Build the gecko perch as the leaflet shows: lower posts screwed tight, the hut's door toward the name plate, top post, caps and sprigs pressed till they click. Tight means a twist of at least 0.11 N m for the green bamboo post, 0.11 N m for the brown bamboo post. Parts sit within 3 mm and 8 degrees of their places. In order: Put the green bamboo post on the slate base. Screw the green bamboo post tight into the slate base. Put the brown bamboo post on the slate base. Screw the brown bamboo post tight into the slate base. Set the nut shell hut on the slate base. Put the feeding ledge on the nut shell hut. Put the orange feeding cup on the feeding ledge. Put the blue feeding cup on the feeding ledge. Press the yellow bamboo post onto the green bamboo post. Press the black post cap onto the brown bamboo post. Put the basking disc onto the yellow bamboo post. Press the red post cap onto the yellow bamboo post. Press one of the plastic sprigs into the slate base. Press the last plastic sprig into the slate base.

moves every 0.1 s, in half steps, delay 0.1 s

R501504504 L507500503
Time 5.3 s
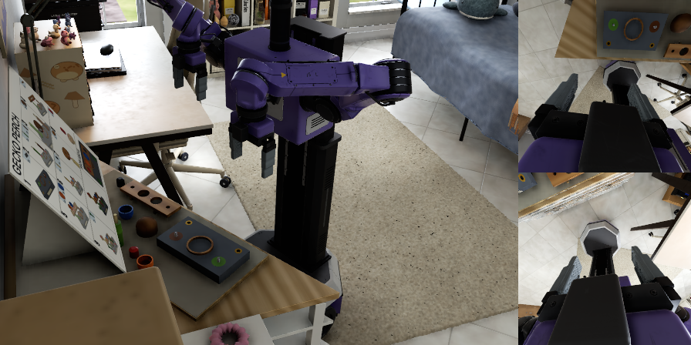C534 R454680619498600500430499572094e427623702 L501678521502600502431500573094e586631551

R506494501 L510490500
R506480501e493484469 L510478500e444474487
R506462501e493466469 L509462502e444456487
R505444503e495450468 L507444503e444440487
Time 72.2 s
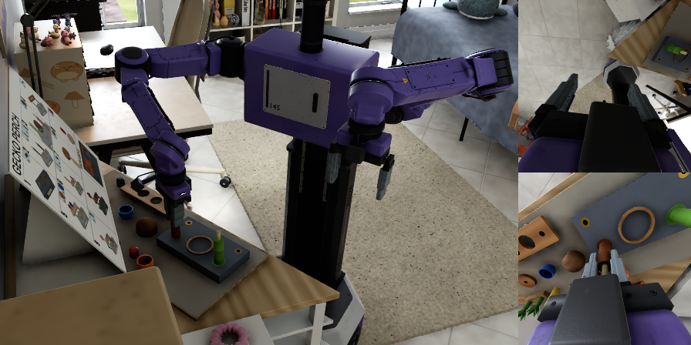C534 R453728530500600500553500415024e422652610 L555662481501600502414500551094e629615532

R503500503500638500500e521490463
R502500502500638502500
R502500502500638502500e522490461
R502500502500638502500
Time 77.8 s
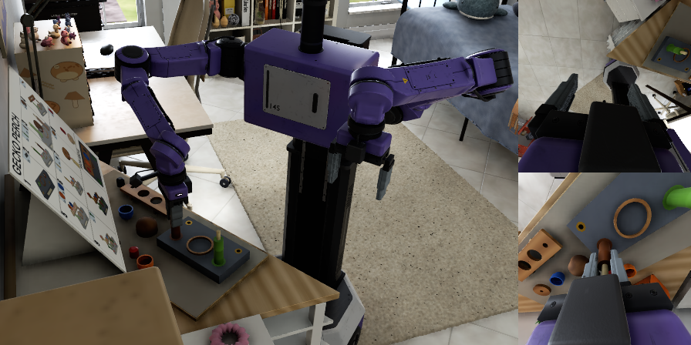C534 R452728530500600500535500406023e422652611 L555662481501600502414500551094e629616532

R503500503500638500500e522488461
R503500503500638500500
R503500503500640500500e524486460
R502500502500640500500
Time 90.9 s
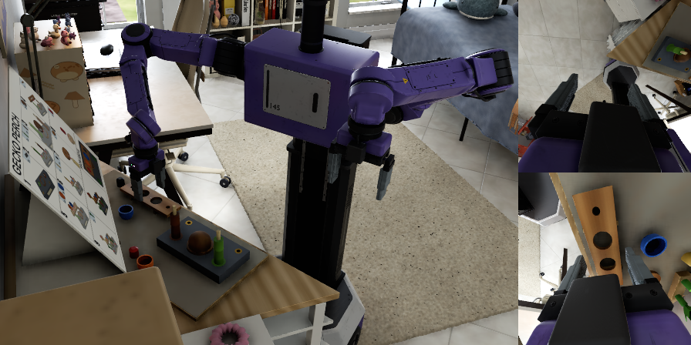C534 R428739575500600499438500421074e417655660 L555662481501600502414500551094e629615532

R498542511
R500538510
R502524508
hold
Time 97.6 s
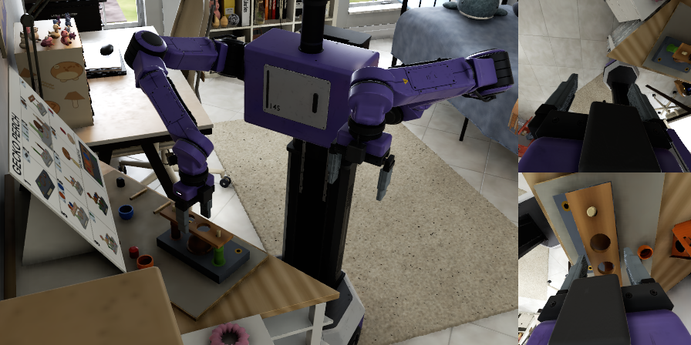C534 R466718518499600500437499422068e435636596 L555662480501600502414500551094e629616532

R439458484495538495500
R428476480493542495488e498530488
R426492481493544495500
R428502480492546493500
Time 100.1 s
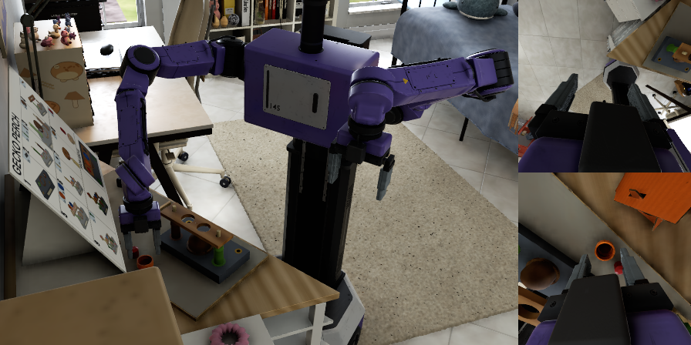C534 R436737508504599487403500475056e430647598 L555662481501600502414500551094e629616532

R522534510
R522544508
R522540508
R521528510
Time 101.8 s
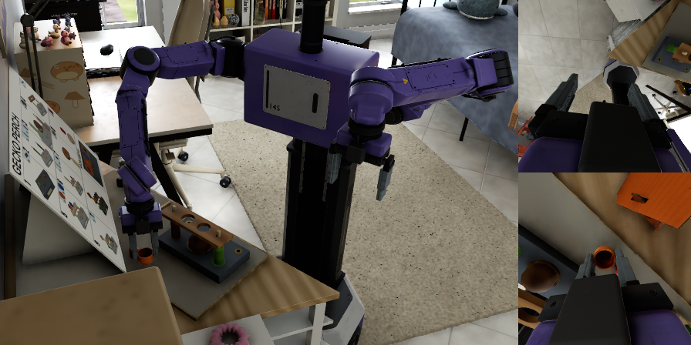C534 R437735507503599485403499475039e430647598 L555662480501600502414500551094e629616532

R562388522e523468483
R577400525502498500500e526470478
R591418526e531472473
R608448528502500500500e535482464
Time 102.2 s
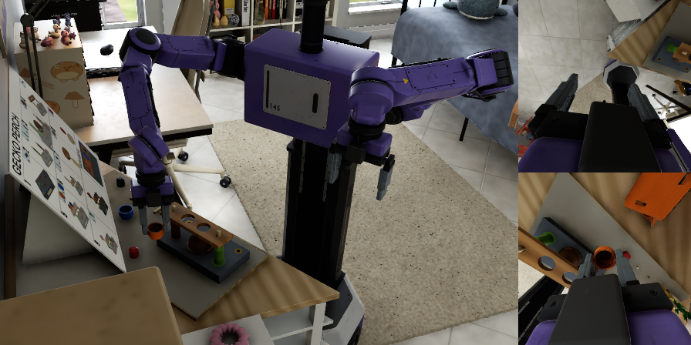C534 R446716509503599485403499475039e431636602 L555662481501600502414500551094e629616532

R616474528e538492455
R610494528
R595500523
R571502518
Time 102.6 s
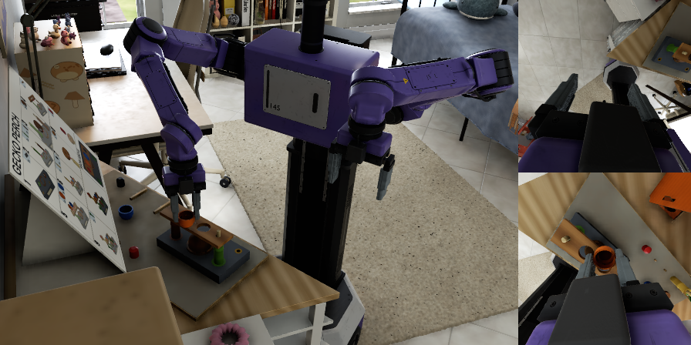C534 R464711513502599486403499475039e435629601 L555662481501600502414500551094e629615532

R552506514
R531504510
hold
hold
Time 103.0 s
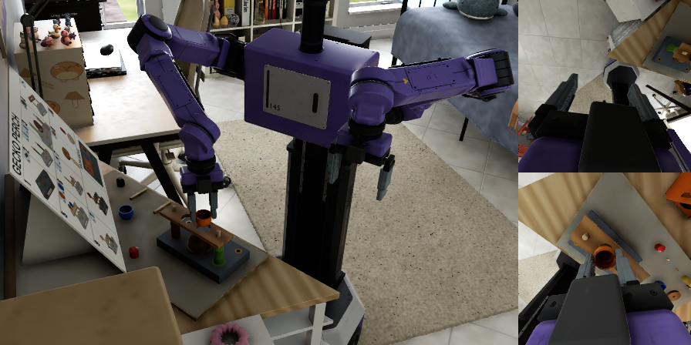C534 R473712515503599486403499475039e438626599 L555662480501600502414500551094e629615532

hold
hold
hold
hold
R500502502
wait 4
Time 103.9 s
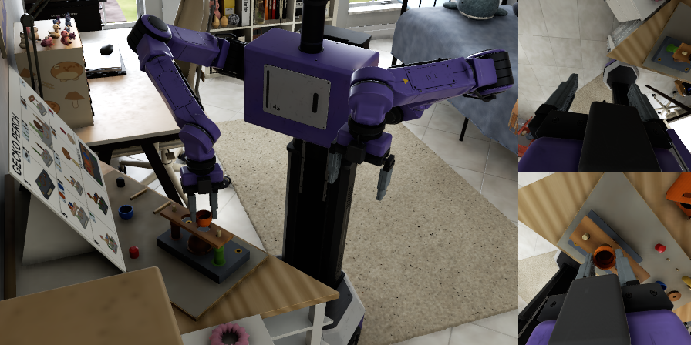C534 R473712515503599486403499475039e438626598 L555662480501600502414500551094e629615532

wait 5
R503508503
R502516502
R502522502
R500522502498500500500
R501522504
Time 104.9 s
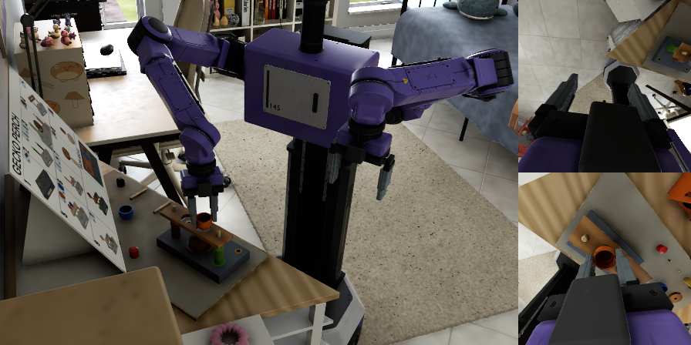C534 R473714514503599486403499475039e438627598 L555662481501600502414500551094e629615532

R501524504
R503518503500500500500
R503510503
hold
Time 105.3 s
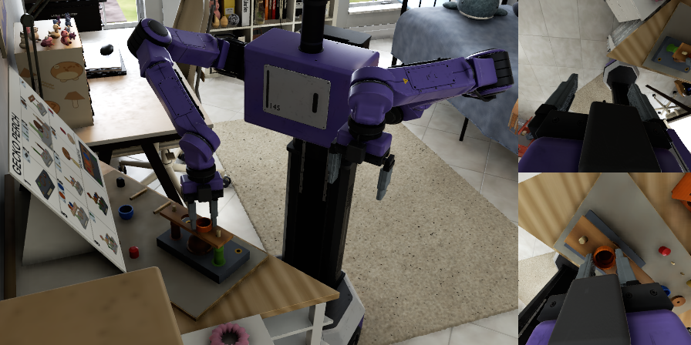C534 R473718514503599486403499475039e438628597 L555662481501600502414500551094e629615532

hold
R501500504500500500510
hold
hold
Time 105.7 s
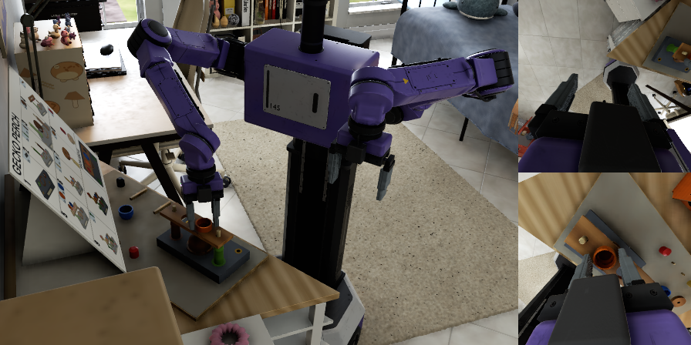C534 R473718514503599486403500474049e438628597 L555662480501600502414500551094e629615532

hold
R499490506e502532479
R492472512e496524491
R471460529500500502500e485516507
R443458549502500502500e471512529
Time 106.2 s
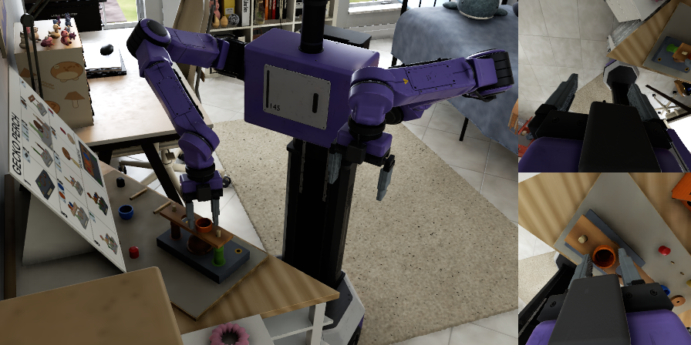C534 R472717515504599486403500474049e437628598 L555662480501600502414500551094e629616532

R416470567507500503500e460516543
R400484577509500502500e455524548
R395496582509500502506e457528550
R393502582509500502500e459532550
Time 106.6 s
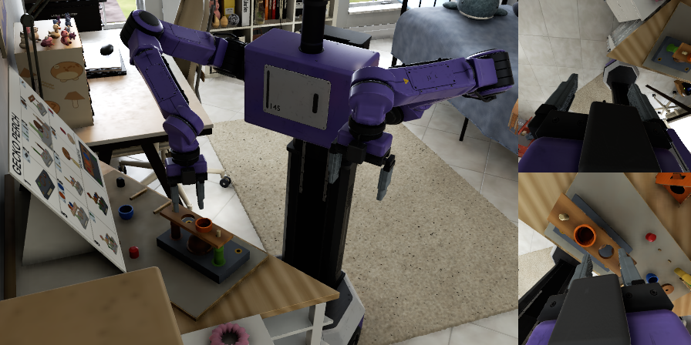C534 R460711524503599488403500474049e430627609 L555662481501600502414500551094e629616532

R393502582509500502500e465532548
R391502583509500502500e470534543
R391502584509500504500e476530542
R391502584509502504500e480532539
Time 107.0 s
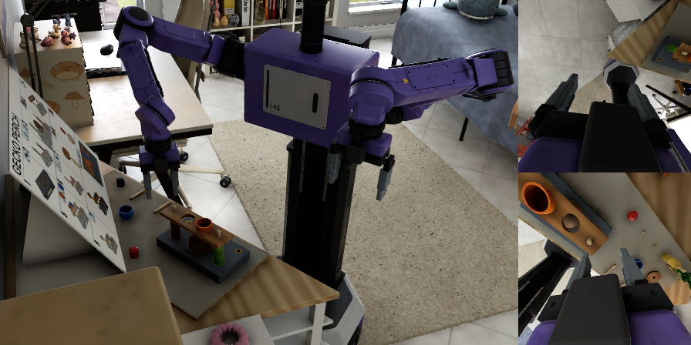C534 R443711537502600492403500474055e422630625 L555662480501600502414500551094e629616532

R393514584509502504500e482536530
R399534581509502502500e485540515
R413562572509500502500e487542497
R434590557e490542471
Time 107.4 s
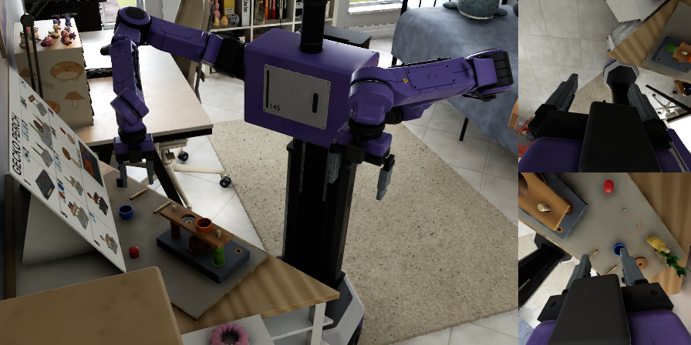C534 R425712549501600496403500474055e418635639 L555662481501600502414500551094e629616532

R455602540507500503500e492538451
R473602528e493536440
R482584520
R489568517
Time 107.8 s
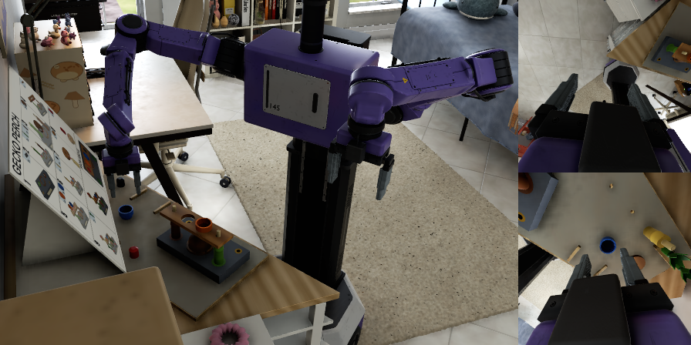C534 R415728556501600500403501474055e416642642 L554662481501600502414500551094e629615532

R493544514
R496524511
hold
hold
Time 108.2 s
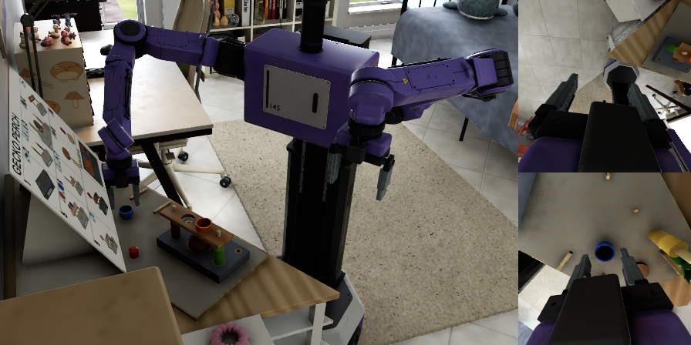C534 R414737557500600500403500474055e416645640 L555662481501600502414500551094e629616532

hold
hold
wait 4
R500514508
R500528508
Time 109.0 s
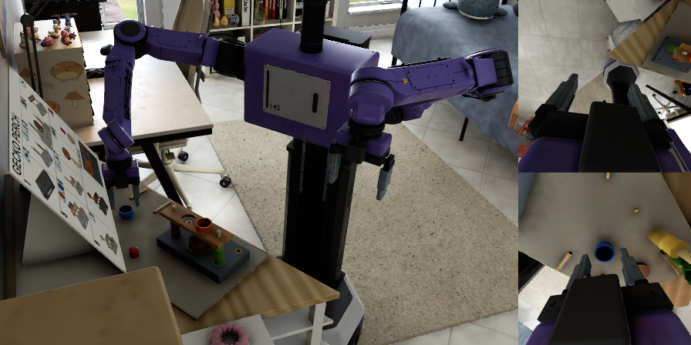C534 R414737557500600500403500474055e416645640 L555662481501600502414500551094e629615532

R500536510
R500532508
R500522508
hold
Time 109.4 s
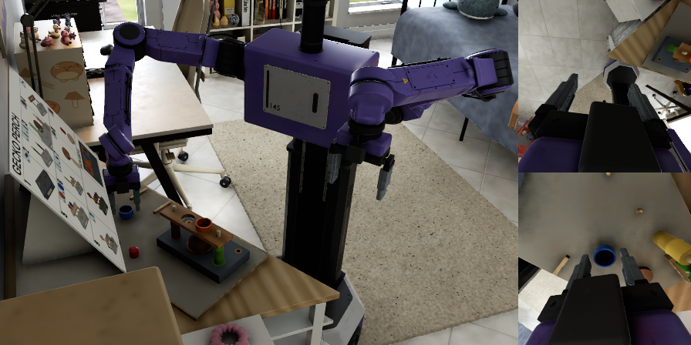C534 R414742558501600500403500474055e416646638 L555662480501600502414500551094e629615532

hold
hold
R500500508500500502481
hold
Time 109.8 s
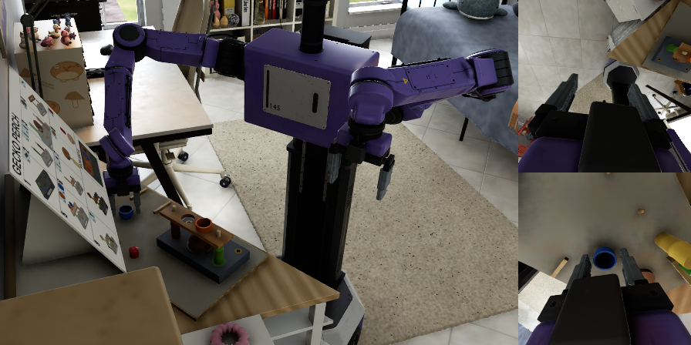C534 R414744557500600500403500474055e416647638 L555662481501600502414500551094e629615532

hold
hold
R502496508
R503478505502502502495
R509454502
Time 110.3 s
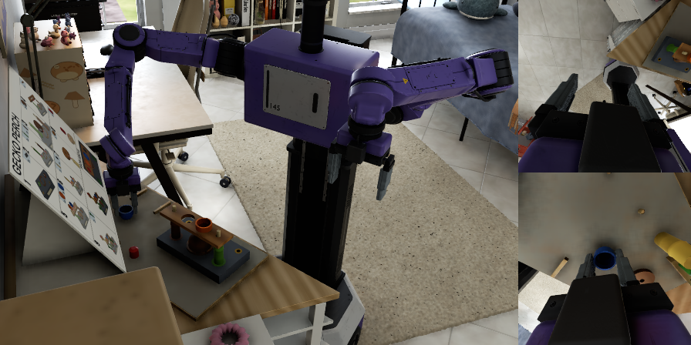C534 R414744557500600500403500474039e416647638 L555662481501600502414500551094e629616532

R519422494
R532400485e510470459
R541386479
R546384474
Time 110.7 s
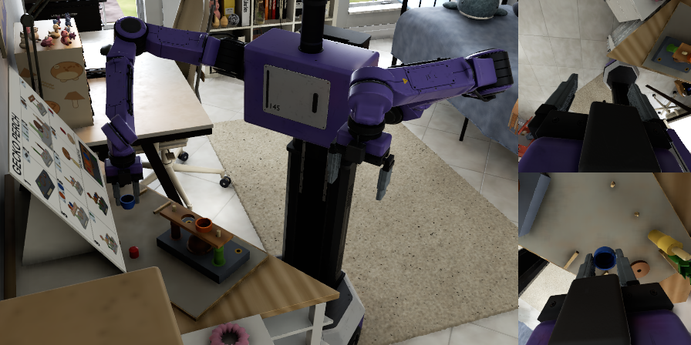C534 R417731555499600500403499475039e416642639 L555662481501600502414500551094e629616532

R553388468
R563398460
R579424450e529458398
R591450440500500500500
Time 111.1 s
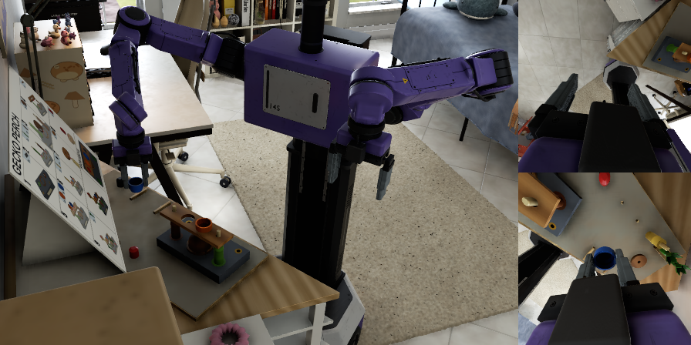C534 R427712548499600500403499475039e419634636 L555662481501600502414500551094e629616532

R600476432
R605492429
R605504429e551500364
R604510431e554514368
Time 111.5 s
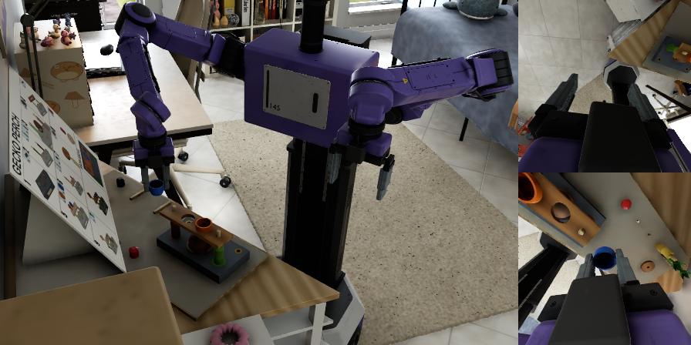C534 R443707536499600501403499475039e425626622 L555662480501600502414500551094e629615532

R593516437e550526379
R579520446
R559522461
R542522475
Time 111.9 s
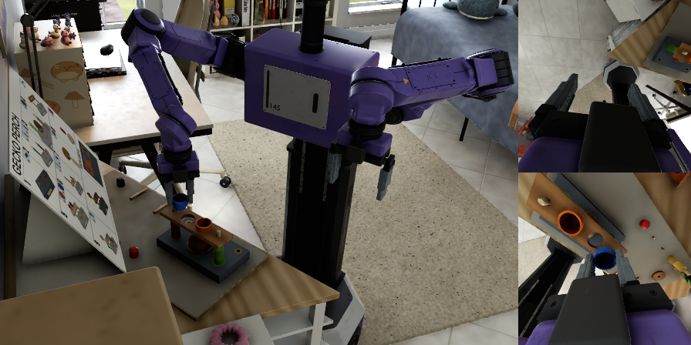C534 R458710526499600501403500475039e432625607 L555662480501600502414500551094e629615532

R522514487
R509506496
hold
hold
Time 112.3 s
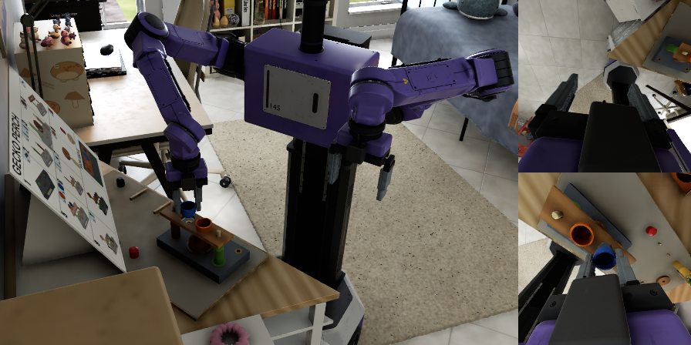C534 R462712523500600500403500475039e435626602 L555662480501600502414500551094e629615532

hold
hold
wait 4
R501510504
R499518504498500498500
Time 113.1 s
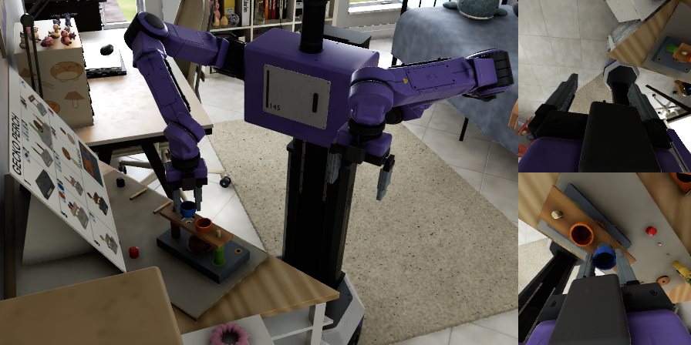C534 R462712523500600500403500475039e435626602 L555662481501600502414500551094e629615532

R499524504
R499526504
R501526504
R503526503
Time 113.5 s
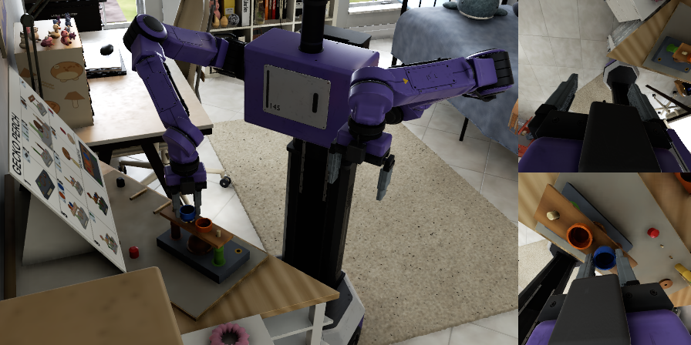C534 R462716523501600499403501475039e435627602 L555662480501600502414500551094e629615532

R503518503
hold
R501502504
hold
hold
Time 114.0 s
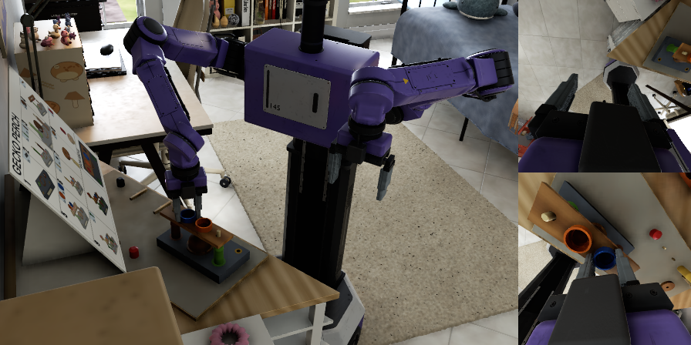C534 R462719523501600499403500475039e435628601 L555662481501600502414500551094e629615532

R501502504500500500510
hold
hold
hold
R500488508
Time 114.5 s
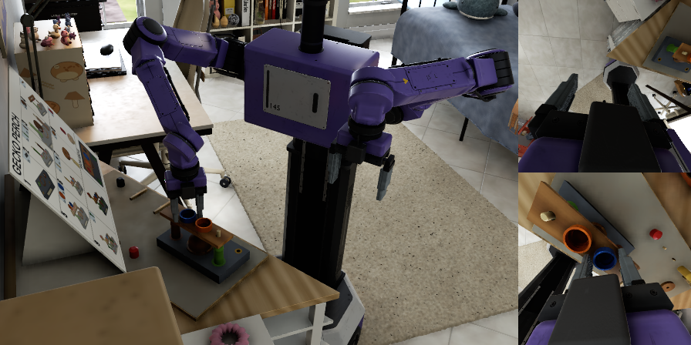C534 R462719523501600499403501475049e435629601 L555662480501600502414500551094e629615532

R498470519e500516490
R489452543e489502515
R477442574e475494544
R460440601e464492569
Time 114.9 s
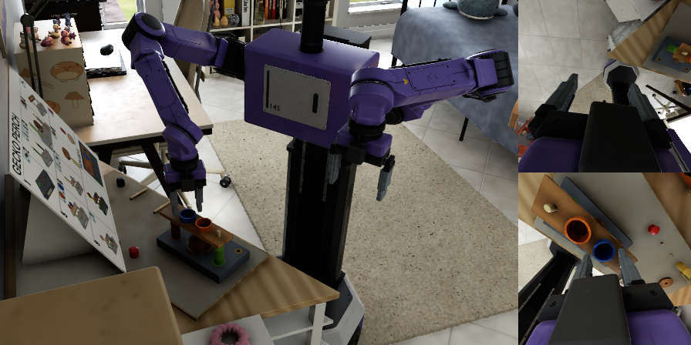C534 R461714526501600499403501475049e433627604 L555662480501600502414500551094e629616532

R448442613e461498584
R430452611502500502490e461510586
R410466597e464524579
R390480581e469534566
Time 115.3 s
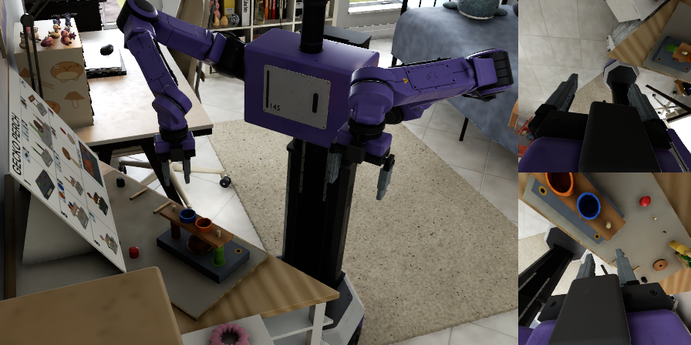C534 R452704544501600498403500474039e426623623 L555662481501600502414500551094e629616532

R377492567e474540551
R369500558e478542533
R366506551e483540516
R365516539502502502500e486534491
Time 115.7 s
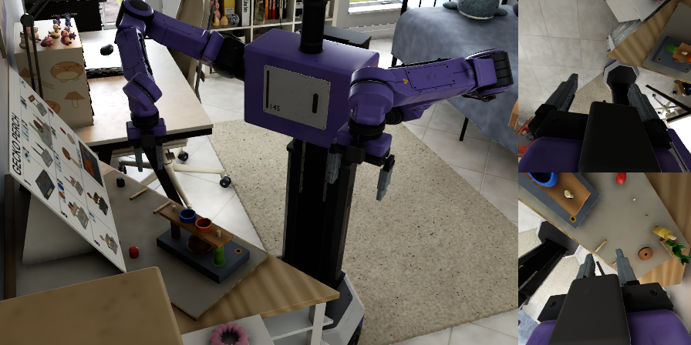C534 R432702554501600499403501474039e420630641 L555662480501600502414500551094e629616532

R368532522e490528461
R372548503e491522430
R376560485e494522403
R386562475e497522388
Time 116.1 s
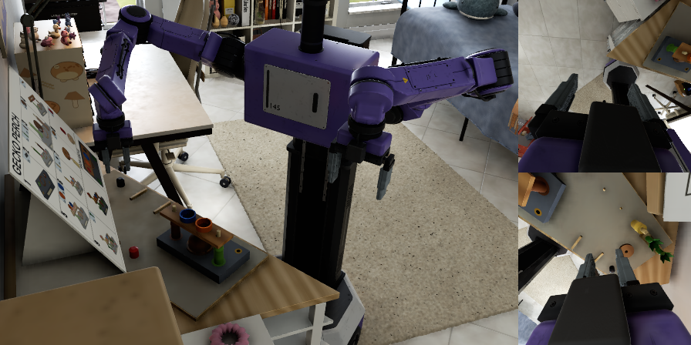C534 R410708556501600499403501475039e418636646 L555662481501600502414500551094e629616532

R400560474e499528380
R422552478
R443542483500498502500
R463530491
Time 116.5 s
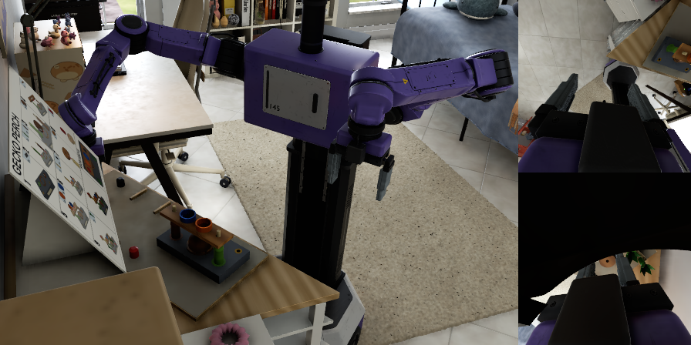C534 R394718550501600500403501475039e417640637 L555662480501600502414500551094e629616532

hold
hold
hold
hold
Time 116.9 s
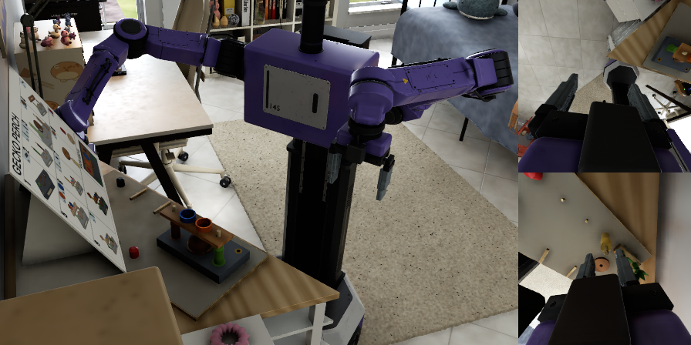C534 R390720548501600500403501474039e417641633 L555662480501600502414500551094e629616532

hold
hold
R506520507502500502500
R503542505
R503566505
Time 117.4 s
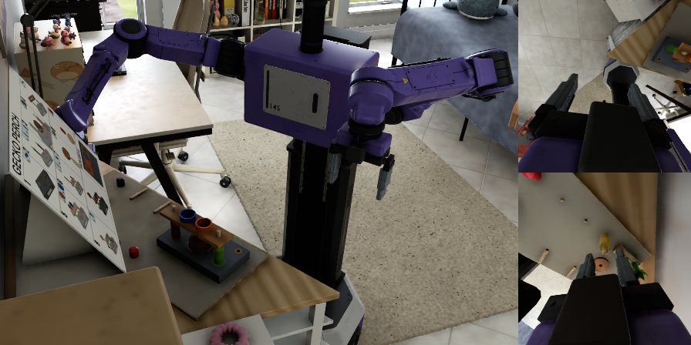C534 R389721548500600500403500475039e417641633 L555662481501600502414500551094e629616532

R504576507
R506570509
R506556509
R506532509
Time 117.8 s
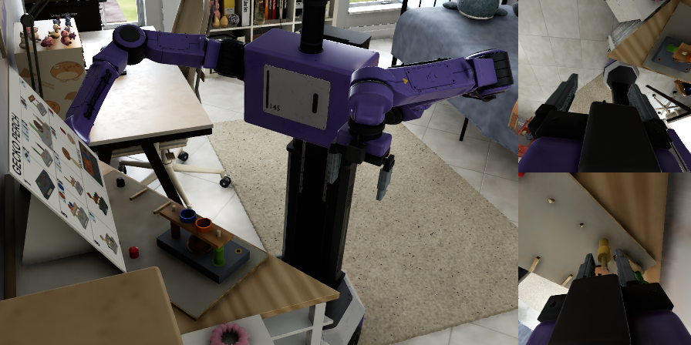C534 R389732548500600500403500475039e417645629 L555662480501600502414500551094e629616532

hold
hold
hold
R510502508502498500460
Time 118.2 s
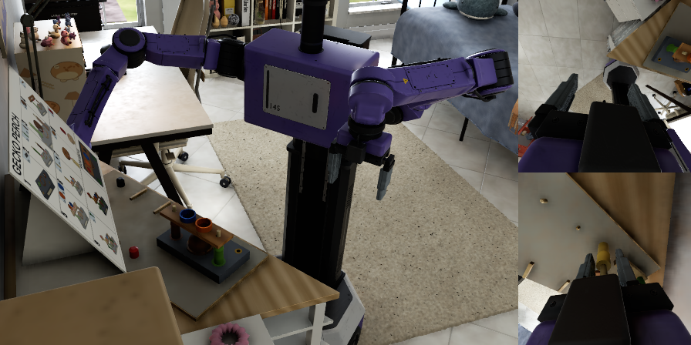C534 R389736548500600500403500475039e417646628 L555662481501600502414500551094e629616532

hold
hold
hold
R510498510
R510480510
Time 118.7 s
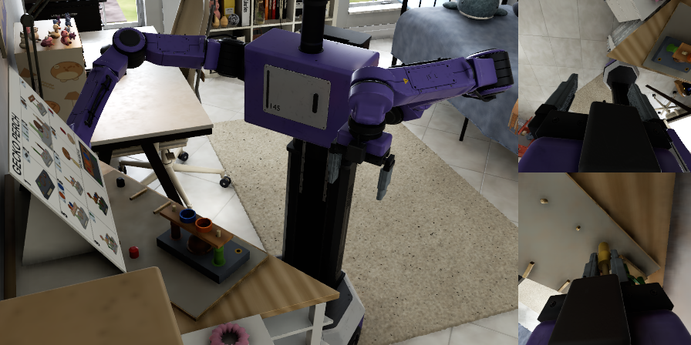C534 R389736548500600500403500475024e417646628 L555662481501600502414500551094e629616532

R510454510e508508460
R517422515
R527400521502500502500
R538386525
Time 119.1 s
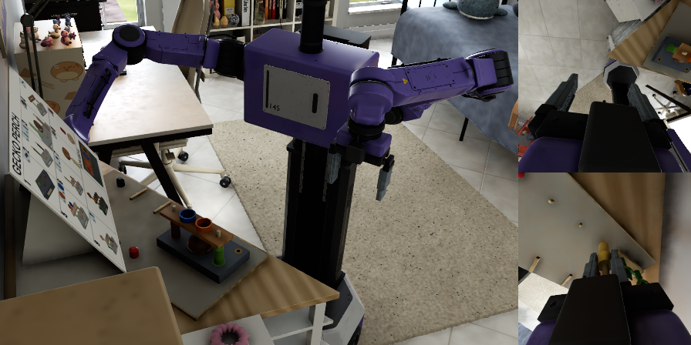C534 R389728548500600500403500475024e417645630 L555662480501600502414500551094e629616532

R545378527
R551374528e513462483
R556376525
R572390513
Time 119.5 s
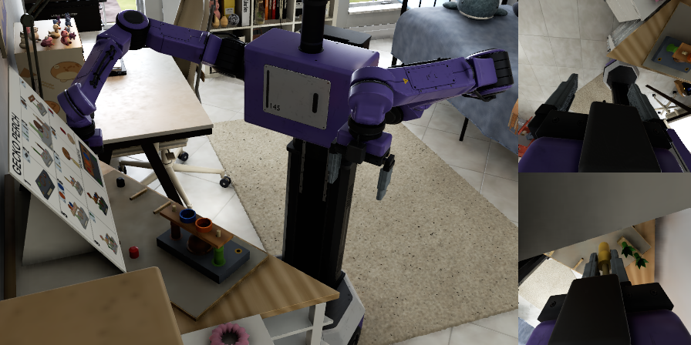C534 R395707551499600500403499475024e418637638 L555662481501600502414500551094e629616532

R589410497
R608440477502500500500
R619468462e523464407
R627488453e525470395
